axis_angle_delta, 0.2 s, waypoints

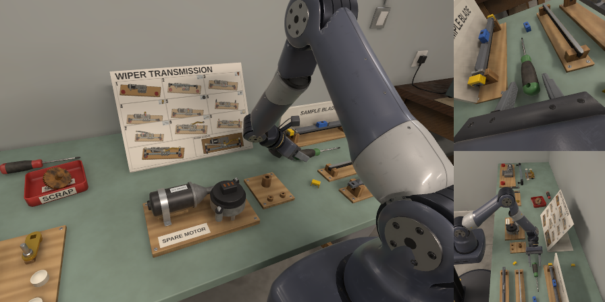R 519 -174 884, -1 -82 -58, -100 1 1, 54. Base. Camera -22 348 1359, 75 -35 -56, -40 -92 4

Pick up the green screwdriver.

position: 0.0 -0.3 -0.5; rotation: 0.25 -0.28 0.93 0.1
base: 0.0 0.0 0.0
